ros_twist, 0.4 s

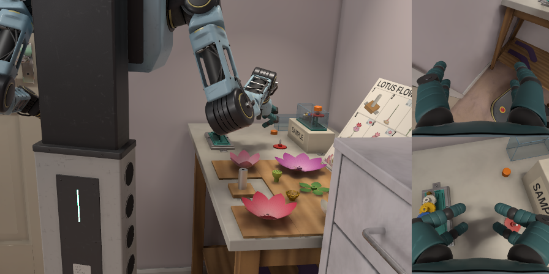R 395 -377 858, 65 8 -76, 12 -99 -1, 41, tips 19 -29 113, 19 29 113, -19 29 113, -19 -29 113. L 314 230 807, 67 -47 -57, -57 -82 0, 112, tips 19 66 131, 19 -66 131, -19 -66 131, -19 66 131. Base. Camera -1006 -428 1218, 95 15 -29, 17 -99 4

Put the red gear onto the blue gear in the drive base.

right_twist: {linear: {x: 0.013, y: -0.144, z: -0.041}, angular: {x: -0.01, y: -0.10, z: -0.68}}
right_gripper: {position: 0.042}
right_thumb: {thumb_x: 0.000, thumb_y: 0.000, thumb_z: 0.000}
right_index: {index_x: 0.000, index_y: 0.000, index_z: 0.000}
right_middle: {middle_x: 0.000, middle_y: 0.000, middle_z: 0.000}
right_ring: {ring_x: 0.000, ring_y: 0.000, ring_z: 0.000}
left_twist: {linear: {x: 0.000, y: 0.000, z: 0.000}, angular: {x: 0.00, y: 0.00, z: 0.00}}
left_gripper: {position: 0.112}
left_thumb: {thumb_x: 0.000, thumb_y: 0.000, thumb_z: 0.000}
left_index: {index_x: 0.000, index_y: 0.000, index_z: 0.000}
left_middle: {middle_x: 0.000, middle_y: 0.000, middle_z: 0.000}
left_ring: {ring_x: 0.000, ring_y: 0.000, ring_z: 0.000}
cmd_vel: {linear: {x: 0.000, y: 0.000}, angular: {z: 0.000}}
